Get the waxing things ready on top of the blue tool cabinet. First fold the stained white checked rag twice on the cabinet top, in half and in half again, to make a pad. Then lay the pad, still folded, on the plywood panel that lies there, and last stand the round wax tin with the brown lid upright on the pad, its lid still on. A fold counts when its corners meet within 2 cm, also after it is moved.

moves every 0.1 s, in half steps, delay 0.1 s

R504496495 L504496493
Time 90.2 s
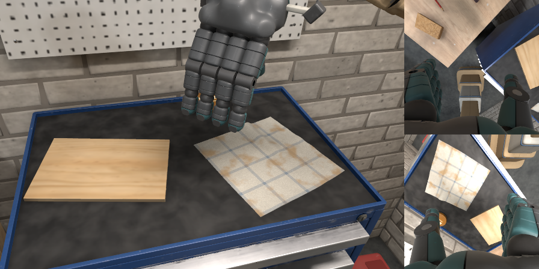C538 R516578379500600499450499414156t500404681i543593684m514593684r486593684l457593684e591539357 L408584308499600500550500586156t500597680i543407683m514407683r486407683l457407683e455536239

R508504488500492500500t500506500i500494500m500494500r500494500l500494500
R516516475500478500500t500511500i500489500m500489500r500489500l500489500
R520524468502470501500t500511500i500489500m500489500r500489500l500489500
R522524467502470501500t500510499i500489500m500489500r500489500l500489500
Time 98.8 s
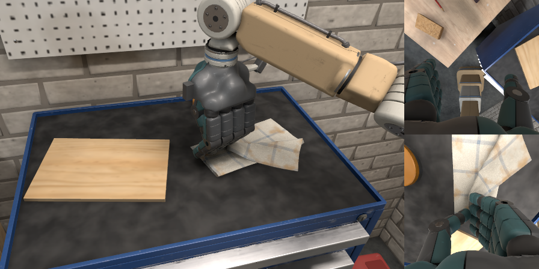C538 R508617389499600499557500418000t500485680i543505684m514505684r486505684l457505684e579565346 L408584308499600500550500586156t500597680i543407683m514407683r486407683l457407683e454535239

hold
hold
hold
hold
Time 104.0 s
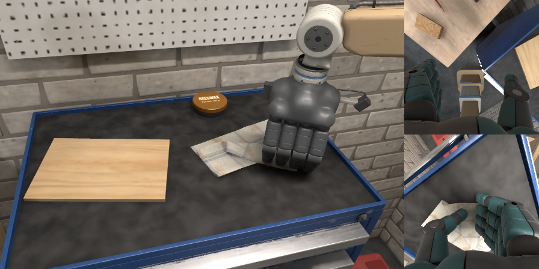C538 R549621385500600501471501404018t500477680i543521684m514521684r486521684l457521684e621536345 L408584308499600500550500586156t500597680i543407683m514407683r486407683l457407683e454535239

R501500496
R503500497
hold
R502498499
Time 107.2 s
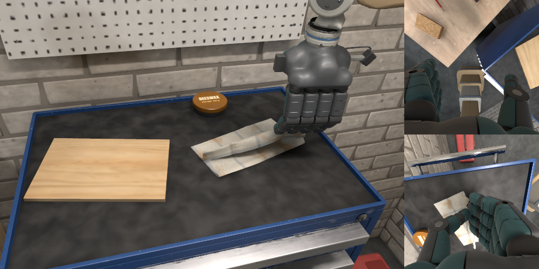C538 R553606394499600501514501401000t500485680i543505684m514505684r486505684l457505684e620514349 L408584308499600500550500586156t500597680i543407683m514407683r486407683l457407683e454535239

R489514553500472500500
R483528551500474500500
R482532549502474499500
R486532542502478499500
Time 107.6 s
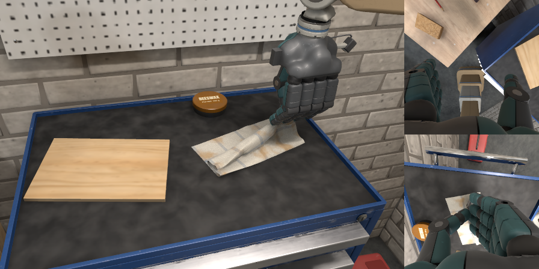C538 R551609406499600500537500407000t500485680i543505684m514505684r486505684l457505684e614531350 L409584308499600500550500586156t500597680i543407683m514407683r486407683l457407683e454535239

R489534532502486499500
R494530521502490499500
R498522514502492499500
R498510506
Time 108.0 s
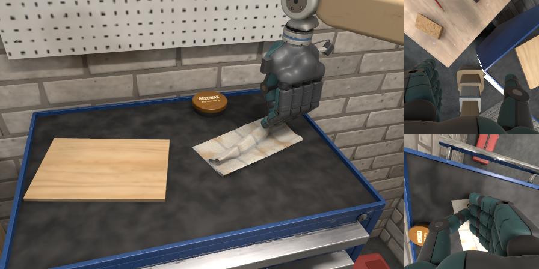C538 R549616415499600500549500413000t500485680i543505684m514505684r486505684l457505684e604544351 L408584308499600500550500586156t500597680i543407683m514407683r486407683l457407683e454536239

R500500500504500501500
hold
hold
hold
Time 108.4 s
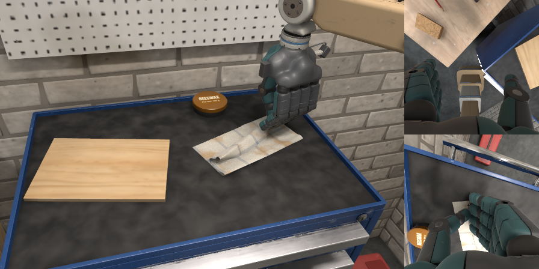C538 R548618416499600501550501413000t500485680i543505684m514505684r486505684l457505684e602545351 L408584308499600500550500586156t500597680i543407683m514407683r486407683l457407683e454535239

R501496496500500500500
hold
Rt500506498i500500499m500500499r500500499l500500499
Rt500499500i500507500m500507500r500507500l500507500
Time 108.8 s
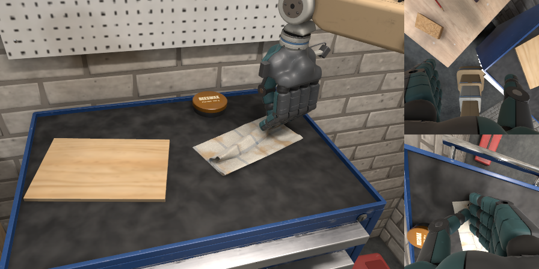C538 R548618416499600501550501413000t500485680i543505684m514505684r486505684l457505684e602545351 L408584308499600500551500586156t500597680i543407683m514407683r486407683l457407683e454535239

Rt500495500i500511500m500511500r500511500l500511500
Rt500493500i500510500m500511500r500511500l500510500
Rm500506500r500506500
Rt500497500
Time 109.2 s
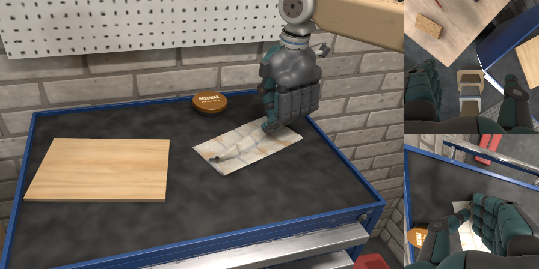C538 R548618416499600501550501413006t500483680i543515683m514515683r486515683l457515683e602545351 L408584308499600500550500586156t500597680i543407683m514407683r486407683l457407683e454535239

hold
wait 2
R502488492
R508462473502494501500
R510438457502488499500
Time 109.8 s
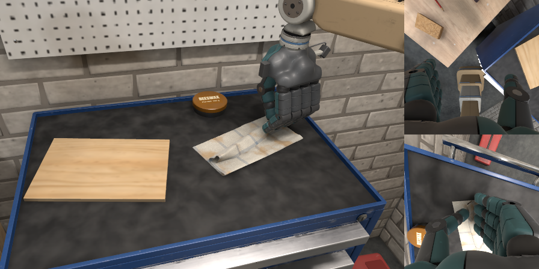C538 R548618416499600501550501413011t500480680i543517683m514517683r486517683l457517683e603545351 L408584308499600500550500586156t500597680i543407683m514407683r486407683l457407683e454535239

R510452465500490500500
R504480485
hold
hold
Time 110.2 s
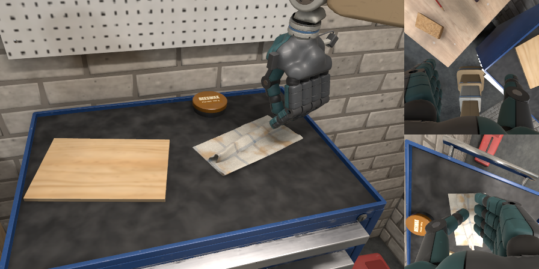C538 R549610410499600501555502417011t500480680i543517683m514517683r486517683l457517683e610536351 L409584307499600500550500586156t500597680i543407683m514407683r486407683l457407683e454535239

hold
hold
R506492493
R506492493
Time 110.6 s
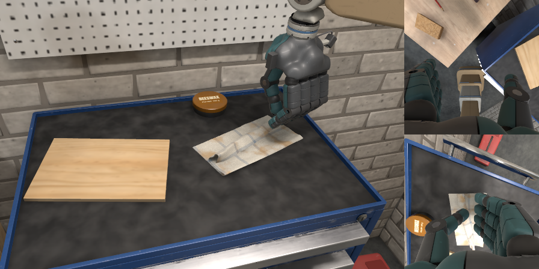C538 R549610410499600501555501417011t500480680i543517683m514517683r486517683l457517683e610536351 L408584308499600500550500586156t500597680i543407683m514407683r486407683l457407683e454535239

hold
hold
R501498496
R500512500
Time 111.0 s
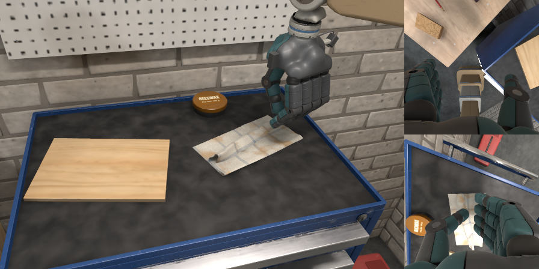C538 R549610410499600501555501417011t500480680i543517683m514517683r486517683l457517683e610536351 L408584308499600500550500586156t500597680i543407683m514407683r486407683l457407683e454535239

R497526503501498498500
R496534505
R496534505502498501500
R499518502
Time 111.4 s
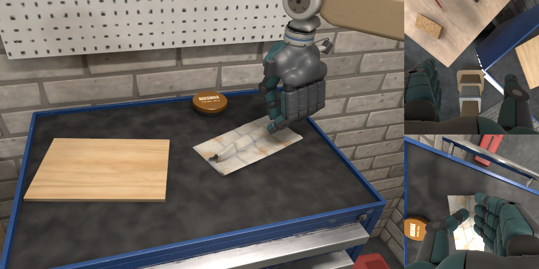C538 R549616411500600501556501417011t500480680i543517683m514517683r486517683l457517683e606542350 L408584308499600500550500586156t500597680i543407683m514407683r486407683l457407683e454535239

R501496498
hold
R502494494
hold
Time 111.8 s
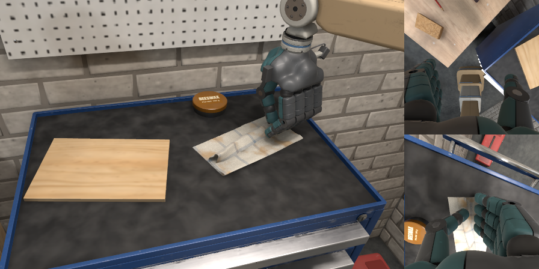C538 R548618412499600501557501418011t500480680i543517683m514517683r486517683l457517683e606544350 L408584308499600500550500586156t500597680i543407683m514407683r486407683l457407683e454535239

hold
hold
R503496497
R503498497
R503500497
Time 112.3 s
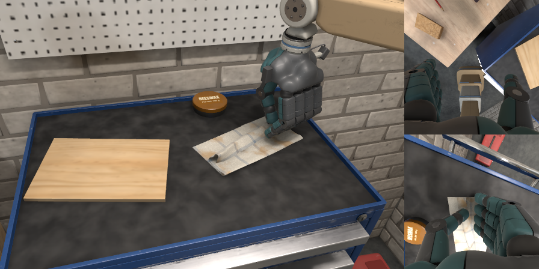C538 R548618412499600501557501418011t500480680i543517683m514517683r486517683l457517683e606544350 L408584308499600500550500586156t500597680i543407683m514407683r486407683l457407683e454535239

R501500496
R501498496
hold
hold
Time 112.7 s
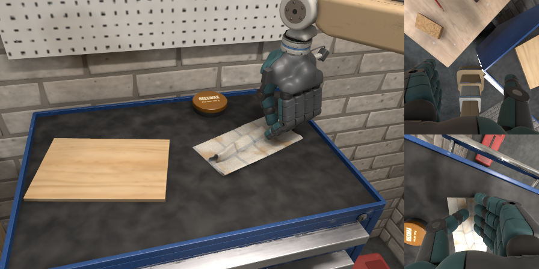C538 R548619412499600501557501418011t500480680i543517683m514517683r486517683l457517683e605545350 L408584308499600500550500586156t500597680i543407683m514407683r486407683l457407683e454535239

R503496497
R503498497
R501500496
R501500496
R501500496
hold
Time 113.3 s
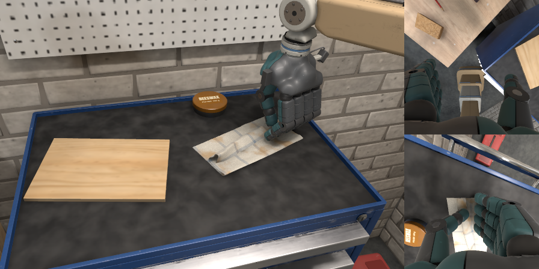C538 R548620412499600501557501418011t500480680i543517683m514517683r486517683l457517683e605546349 L408584308499600500550500586156t500597680i543407683m514407683r486407683l457407683e454535239

hold
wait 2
R503498497
R503500497
R501500496
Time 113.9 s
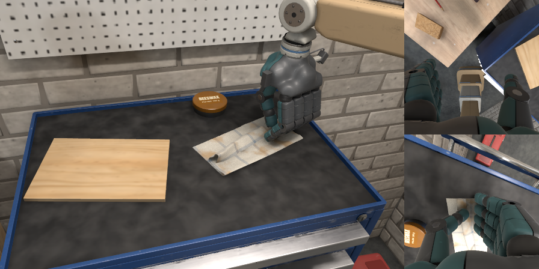C538 R548621412499600501557501418011t500480680i543517683m514517683r486517683l457517683e605546349 L408584308499600500550500586156t500597680i543407683m514407683r486407683l457407683e454535239

R501498496
hold
Rt500499501
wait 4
R503498497
R503500497
hold
hold
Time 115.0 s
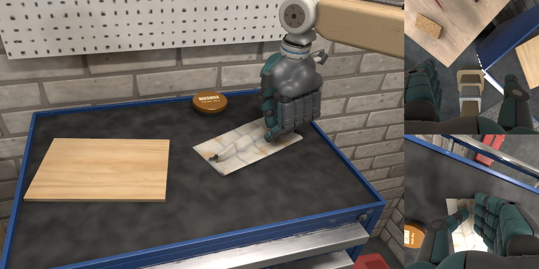C538 R548621412499600502557502418011t500480680i543517683m514517683r486517683l457517683e605547349 L408584308499600500550500586156t500597680i543407683m514407683r486407683l457407683e454535239

R500500500t500495500i500504500m500504500r500504500l500504500
R497500503t500488500i500509500m500509500r500509500l500510500
R494498505t500479500i500514500m500514500r500514500l500516500
R494498507t500472500i500517500m500519500r500520500l500522500
